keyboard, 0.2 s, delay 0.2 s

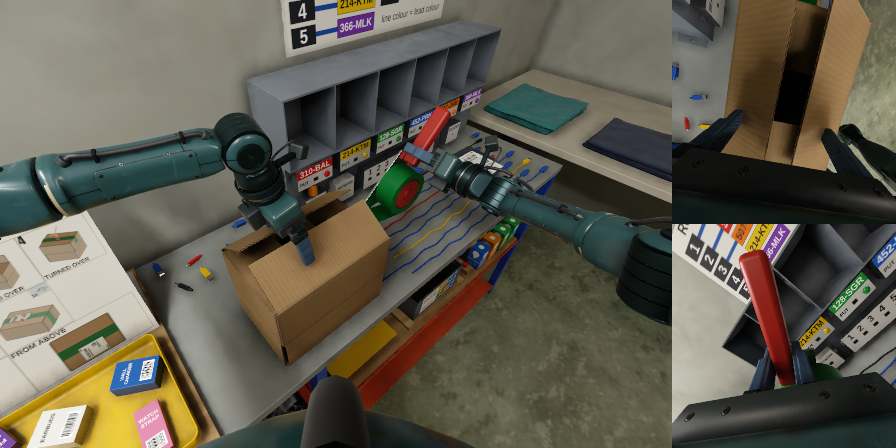R 169 390 634, -65 0 76, 59 63 50, 22. L -85 423 403, 16 98 14, 64 0 -77, 110. Base. Head 0 44. Camera 657, 0 70 72, 100 0 0

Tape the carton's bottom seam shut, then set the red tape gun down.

R> f1 x21 L> f8
